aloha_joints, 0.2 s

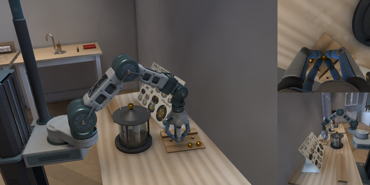R joints 46 -56 42 88 0 51 -70, 614 -34 60, 0 0 -100, 16 99 0, 19, tips 0 -19 157, 19 0 156, 0 19 156, -19 0 157. Torso joints 591. Base. Camera 307 -974 785, 12 90 -43, 99 -15 -5
[0.796, -0.986, 0.726, 1.529, -0.003, 0.885, -1.221, 0.12, 0.000, -0.019, 0.157, 0.019, 0.000, 0.156, 0.000, 0.019, 0.156, -0.019, 0.000, 0.157, 0.591, 0.000, 0.000, 0.000]

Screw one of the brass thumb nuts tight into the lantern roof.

[0.782, -0.972, 0.610, 1.517, -0.004, 1.013, -1.236, 0.03, 0.000, -0.012, 0.154, 0.009, 0.000, 0.151, 0.000, 0.008, 0.151, -0.008, 0.000, 0.152, 0.591, 0.000, 0.000, 0.000]
